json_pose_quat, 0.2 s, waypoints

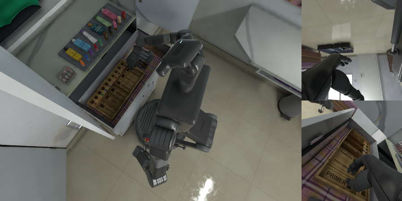R 382 -267 647, 1 3 -100, 23 97 3, 14, tips 15 32 124, 24 61 126, 6 61 125, -10 40 66, -22 39 60. L -105 310 546, -92 -21 34, 40 -46 80, 96, tips 15 12 123, 21 -106 124, 4 -106 125, -13 -107 122, -28 -104 102. Base. Camera 117 309 1815, 4 -30 -95, -94 -34 7
{"right": {"position": [0.382, -0.267, 0.647], "rotation": [0.003, 0.117, 0.993, 0.017], "gripper": 0.014, "thumb": [0.015, 0.032, 0.124], "index": [0.024, 0.061, 0.126], "middle": [0.006, 0.061, 0.125], "ring": [-0.010, 0.040, 0.066], "little": [-0.022, 0.039, 0.060]}, "left": {"position": [-0.105, 0.310, 0.546], "rotation": [0.474, 0.532, -0.218, -0.667], "gripper": 0.096, "thumb": [0.015, 0.012, 0.123], "index": [0.021, -0.106, 0.124], "middle": [0.004, -0.106, 0.125], "ring": [-0.013, -0.107, 0.122], "little": [-0.028, -0.104, 0.102]}, "base": [0.000, 0.000, 0.000]}

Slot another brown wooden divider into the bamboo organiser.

{"right": {"position": [0.366, -0.369, 0.637], "rotation": [-0.003, 0.131, 0.991, -0.005], "little": [-0.021, 0.039, 0.059]}, "left": {"position": [-0.105, 0.311, 0.546], "rotation": [0.473, 0.535, -0.221, -0.664]}}
